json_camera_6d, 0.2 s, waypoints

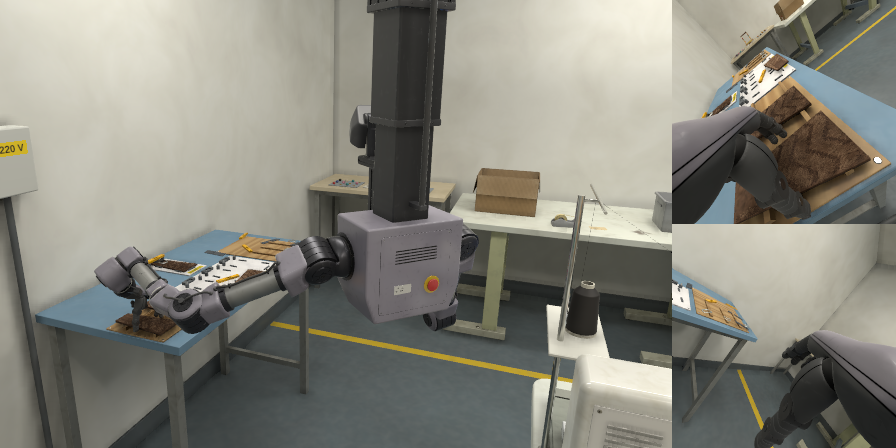R 207 83 2027, -21 72 66, -36 -68 64, 96, tips 15 -12 123, 26 105 124, 5 106 125, -16 106 122, -40 102 103. L -594 303 1616, 0 96 28, -36 26 -89, 88, tips 15 5 124, 25 -98 126, 5 -99 125, -11 -40 66, -27 -37 60. Base. Camera 773, 1 -96 -28
{"right": {"position": [0.207, 0.083, 2.027], "rotation": [-0.908, 0.106, -0.404, -0.363, -0.681, 0.636], "gripper": 0.096, "thumb": [0.015, -0.012, 0.123], "index": [0.026, 0.105, 0.124], "middle": [0.005, 0.106, 0.125], "ring": [-0.016, 0.106, 0.122], "little": [-0.040, 0.102, 0.103]}, "left": {"position": [-0.594, 0.303, 1.616], "rotation": [0.933, 0.104, -0.345, -0.361, 0.263, -0.895], "gripper": 0.088, "thumb": [0.015, 0.005, 0.124], "index": [0.025, -0.098, 0.126], "middle": [0.005, -0.099, 0.125], "ring": [-0.011, -0.040, 0.066], "little": [-0.027, -0.037, 0.060]}, "base": [0.000, 0.000, 0.000]}

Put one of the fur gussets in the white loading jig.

{"right": {"position": [0.208, 0.083, 2.027], "rotation": [-0.909, 0.108, -0.402, -0.363, -0.680, 0.637], "gripper": 0.096, "thumb": [0.015, -0.012, 0.123], "index": [0.026, 0.105, 0.124], "middle": [0.005, 0.106, 0.125], "ring": [-0.016, 0.106, 0.122], "little": [-0.040, 0.102, 0.103]}, "left": {"position": [-0.594, 0.305, 1.617], "rotation": [0.933, 0.107, -0.343, -0.359, 0.254, -0.898], "gripper": 0.088, "thumb": [0.015, 0.005, 0.124], "index": [0.025, -0.098, 0.126], "middle": [0.005, -0.098, 0.125], "ring": [-0.011, -0.040, 0.066], "little": [-0.027, -0.037, 0.060]}, "base": [0.000, 0.000, 0.000]}
